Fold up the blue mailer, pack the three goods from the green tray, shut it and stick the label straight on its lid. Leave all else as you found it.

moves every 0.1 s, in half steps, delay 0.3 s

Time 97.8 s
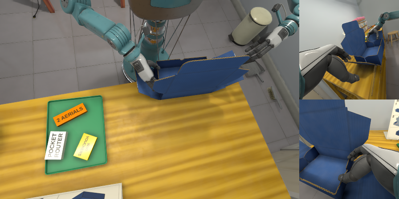C570 R529638322570570514516504401065t516507625i520586626m504589625e442620391 L627624346452586484551542575061t515491625i521415626m504415625e666590441

Rt498501500i500499500m501499500 L458568486474506497500
Rt499506500i500496500m500497500 L471540491487504495500
Rt499510499i500494499m500496499
hold
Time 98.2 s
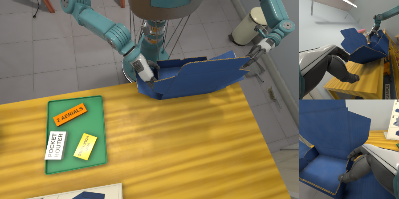C570 R529638322570570514516504401066t516507625i521587626m504589626e442620391 L627637343448573455550569553061t515491625i521415626m504415625e653610443

Rt497505500i499497500
Rt497499500i499500500
Rt497496500i499501500m500501500 L490494497502502500500
Ri499501500 L457474492506506495500
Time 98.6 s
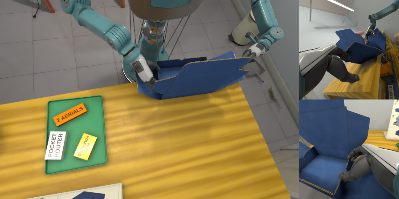C570 R529639321570570514516504401058t518513624i522584625m504586625e442620391 L624642342448571452552571548061t515491625i521415626m504415625e649614442

Rt497495500 L432456487509510489500
Ri499502501m500502501 L434454487511512487500
L446464487511512489500
Rt496496500i499502500m500501500 L452472487509512489500
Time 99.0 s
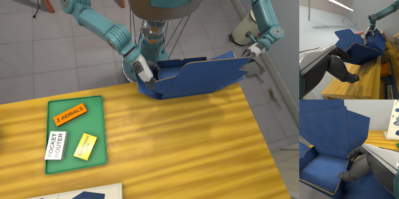C570 R529639321570570514516504401059t519512625i523585625m504586625e442620391 L620640341448572454554569548061t515491625i521416626m504415625e650613442

Rt496496500 L452476487509514487500e518478458
L450480487509514487500e513480454
Rt496496500 L448486487509512487500
L446492487509512487500
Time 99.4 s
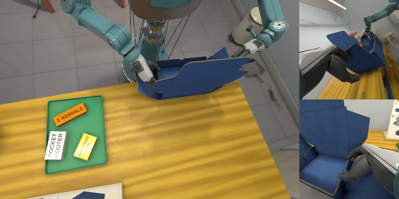C570 R529639321570570514516504401061t519511625i523586626m504587625e442620391 L608632339452580464564560548060t515491625i521416626m504415625e655608436

L450498487507512487500
L457502488504512483500i501498499
L465506490504510479500
L467510491502510480500
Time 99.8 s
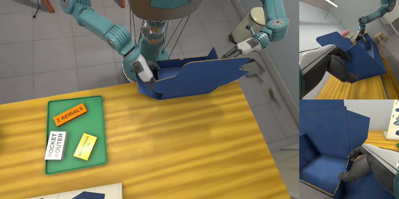C570 R529639321570570515516505401061t519511625i523586625m504588625e442620390 L597629337457587474574550545060t515491625i521417626m504415625e656605426

L471514491500510478500i501495500
L473520493500512478500i501495501
L477522492500512478500i501495501
L481526492498512478500
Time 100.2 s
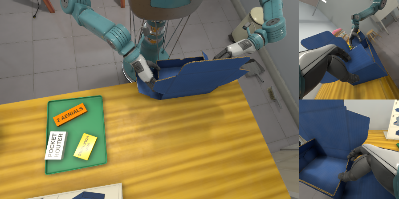C570 R529639321569570515516505401061t519510625i523586625m504588625e442620390 L590630335468592479583538540059t515491625i521418625m504415625e654604417

L485528493498512476500
L489532495498512476500
L495532494496512476500
L500530496496514478500i499500500
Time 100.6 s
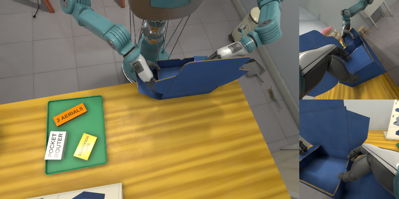C570 R529639321570570515516505401061t519510625i523586625m504588625e442620390 L586635333481596480591525532061t515491625i522414625m504415625e651604410

L504528496496514478500t500497500i499503500m500504500
L508530497496512482500t500496500i499509500m500505500
L510528499497508486500i500499500m500501500
L508516499t500496500i500498500m500498500
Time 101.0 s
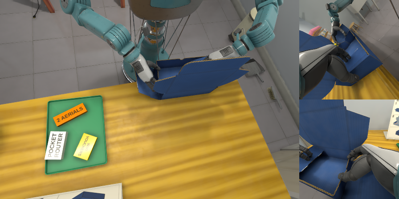C570 R529639321570570515516505401061t519510625i523586625m504588625e442620390 L585641332495598479597510523062t515491625i522413626m504415625e648603405

L504506500500500496500
L502502500500500498500t500497500
Lt500496499i500504500m500503500
Lt500495499i500505500
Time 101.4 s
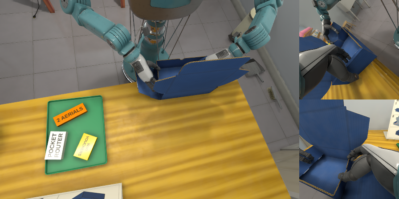C570 R529639321570570515516505401061t519510625i523586625m504588625e442620390 L586646332503597476599501517056t515487625i521415625m504417625e648603404

Li500506500m500504500
Lt500496500i500506500m500504500
Lt500497500m500504500
Lt500497500i500506500m500504500
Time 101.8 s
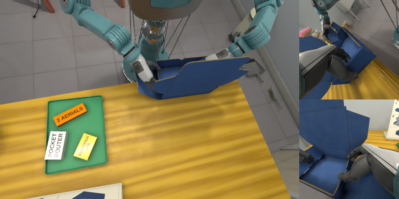C570 R529639321570570515516505401061t519510625i523586625m504588625e442620390 L587646332504597476599500516051t515482624i521415625m504418625e648603404

Lt500497500m501504500
Li500506499m501504499
Lt500506501i500505500m500502500
Li500505500
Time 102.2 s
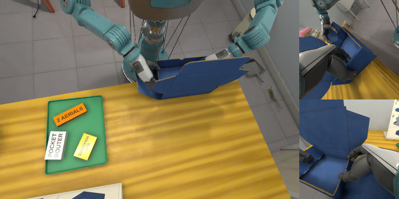C570 R529639321570570515516505401061t519510625i523586625m504588625e442620390 L586646332504597476599500517044t515479624i521418626m504420626e648603404

Lt499500500i500501500
L500500496t500495500i501500500m500500499
L497500494i501500500
L493502495t500495500i500501500
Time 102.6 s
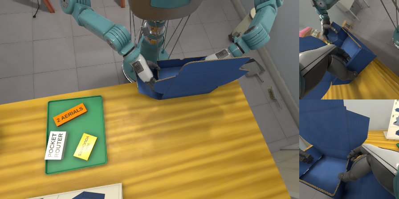C570 R529639321570570515516505401061t519510625i523586625m504588625e442620390 L586646332504597476599500517045t515482625i521420626m504422626e648603404

L493502495t500496500i499500500
L495502494t500493498i499505499m500502500
L498504496t500491498
L500506498t500490498i500506500m500503500
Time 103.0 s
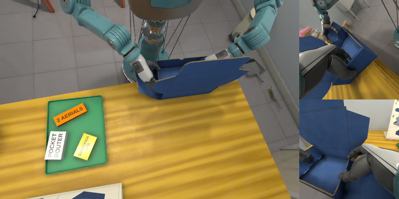C570 R529639321570570515516505401061t519510625i523586625m504588625e442620390 L586646332504597476599500517041t515478625i522420626m504422625e647603403

L500506498t500489498
L500506498t500489498i500506500
L500506498t500488497i500507499m500503499
L500508500t501487497i500508499
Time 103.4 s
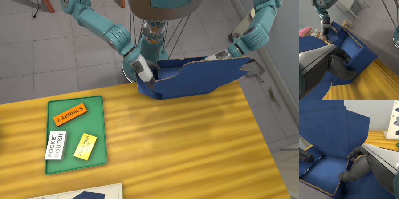C570 R529639321570570515516505401061t519510625i523586625m504588625e442620390 L586646331504597476599500517039t515477624i521422625m504424625e647604403

L500508500t501487497m500503500
L500508498t501487497i499508499m500503500
L500508498t501486497i499509499m500503500
L500508500t501486497i499509498m500503499
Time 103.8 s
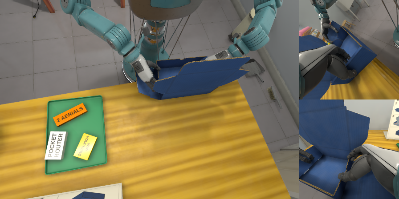C570 R529639321570570515516505401061t519510625i523586625m504588625e442620390 L587647331505597476599499517033t515474624i522424625m504426624e647604403

L500508500t501485496i500509498m500504499
L498508498t502485496i500509498m500504499
L498508498t502485496i500509498
L498508498t502484496i500509498m500503500
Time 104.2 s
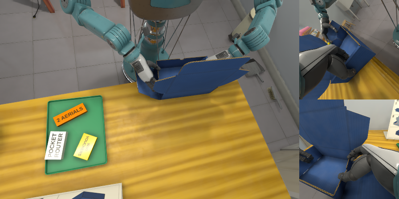C570 R529639321570570515516505401061t519510625i522586625m504588625e442620390 L588647332505597476599499517026t515470623i521428625m504429624e647604404

L496510500t502484495i499509498m500503499
L496510500t502483495i499510498m500504499
L498510500t502483494
Lt503482494i500511497
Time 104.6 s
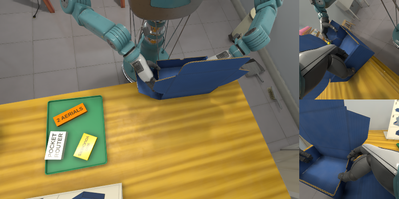C570 R529639321569570515516505401062t519510625i522586625m504588625e442620390 L588647332505597476599499517019t515466622i521432624m504432624e648604404

L500512500t503481494i500512497m500505499
Lt503480493i500513496
L502512500
Lt503479492i499514496m501506498
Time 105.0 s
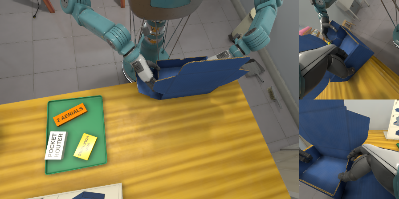C570 R529639321570570515516505401062t519510625i522586625m504588625e442620390 L589648332504597476599500517018t515465622i521432625m504432624e648604404

L504514500
Lt503478491i499516495m501507497
L504514502
Lt504477491i500518495m500509497
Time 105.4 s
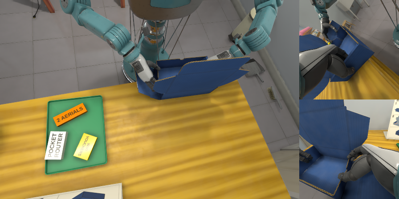C570 R529639321570570515516505401062t519510625i522586625m504588625e442620390 L589647332504597476599500517017t515464622i521431625m504432624e648603405

L504514500
Lt504476490i500519494
Lt504476489i499520493m500510496
hold
L504512502
L506508501
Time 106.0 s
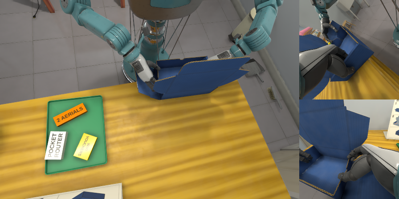C570 R529639321570570514516505401062t519510625i522586625m504588625e442620391 L589647332504597475599501517017t515463622i521431625m504431624e648603405

L506506501
L508504501
L508502501
L508500501i500521493m501511496
hold
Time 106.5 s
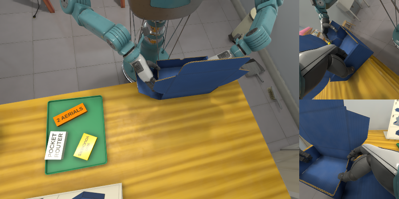C570 R529639321570570515516505401062t519510625i523586625m504588625e442620390 L589647332504597476599500516016t515462622i520431624m504432624e648603405

L508500499
hold
hold
hold
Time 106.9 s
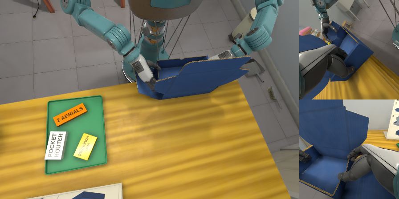C570 R529639321570570514516505401062t520510625i523586625m504588625e442620391 L590647332504597476599500516016t515462622i521431624m504432624e649603405

L506500499
hold
L508500499t503478490m500512495
L510500499
L512500499
hold
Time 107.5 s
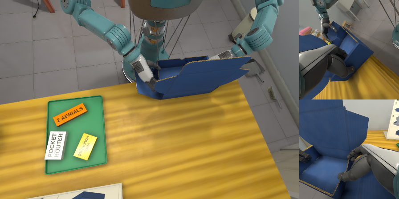C570 R529639321570570514516505401062t520510625i523586625m504588625e443620391 L590647332504597476599500516016t515462622i521431625m504432624e649603405

L512502499
hold
Lt503479491
hold
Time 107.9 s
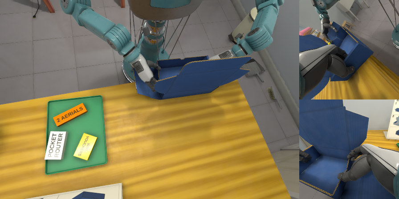C570 R529639321570570514516505401062t520510625i523586625m504588625e443620391 L590647332503597476599501516015t515462622i521431625m504431624e649603405

hold
L512500501
hold
L514502501
hold
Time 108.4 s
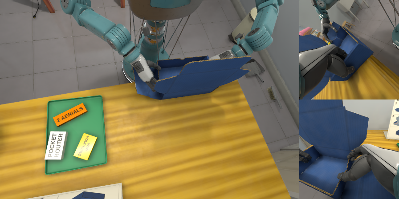C570 R529639321570570514516504401062t520510625i523586625m504588625e443620391 L591647332503597476599501516015t515461622i521430625m504431624e649603406

L516502500t502480492
hold
hold
L512502499m501514494
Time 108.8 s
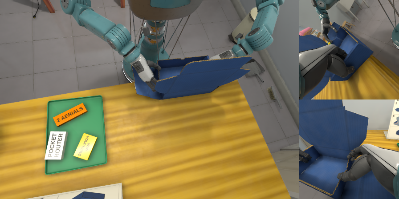C570 R529639321570570515516505401062t521510625i523586625m504588625e443620391 L591647332503597476599501516015t515461622i521430625m504431624e649603406

hold
hold
hold
L512502499508498499500
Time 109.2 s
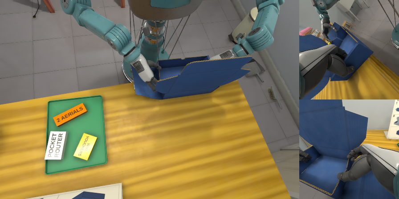C570 R530639322570570515516505401062t521510625i523586625m504588625e443620391 L592647332503597476599501516015t515461622i521430625m504431624e650603406

L510500497516498500500
L510500495520498502500t502482492
L510500495520500502500
L508502495520500502500
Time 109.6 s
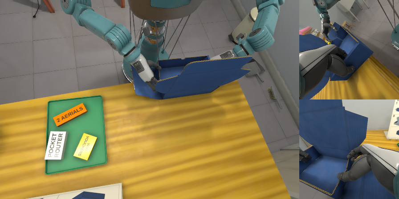C570 R530639322570570515516505401062t521510625i523586625m504588625e443620391 L592647332503598479599501516014t515460622i521430625m504431624e649603406

L508500497518498502500
L508500499512498501500
hold
L508502499
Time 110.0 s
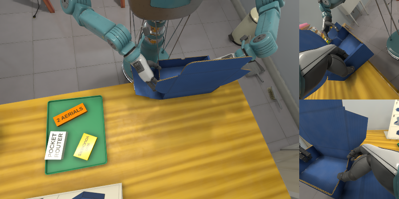C570 R530639322570570515516505401062t521510625i523586625m504588625e443620391 L592647332501600493599501516014t516461622i521431625m504432623e647602400

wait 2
L504504500498500498500t501486494i500516495m500510496
L502506500494500497500t500495498i500505499m500504499
L500508500492498497500t500501500i500499500m500499500
L498510500492498497500i500498500m500498500
